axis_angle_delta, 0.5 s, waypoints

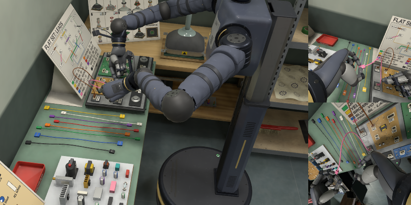R 497 53 966, -31 90 -31, 26 -24 -94, 11, tips 15 28 124, 15 66 125, 7 43 74, -10 40 66, -21 39 59. L 516 150 968, 24 -64 -73, -87 -47 13, 2, tips 19 -34 106, 19 -56 108, 6 -45 63, -10 -43 56, -22 -42 51. Base. Camera 308 1279 1899, 1 -76 -65, -99 -8 7

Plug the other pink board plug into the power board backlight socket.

right position: 1.6 7.6 1.0; rotation: 0.39 0.81 -0.43 17.0; gripper: 1.1; thumb: 0.0 0.0 0.0; index: 0.0 -0.1 -0.1; middle: 0.0 0.0 0.0; ring: 0.0 0.0 0.0; little: 0.0 0.0 0.0
left position: 0.0 0.0 0.0; rotation: 0.26 0.18 -0.95 0.1; gripper: 0.0; thumb: 0.1 -0.6 -0.3; index: 0.0 0.5 -0.3; middle: 0.0 0.0 0.0; ring: 0.0 0.1 0.0; little: 0.1 0.1 0.1
base: 0.0 0.0 0.0
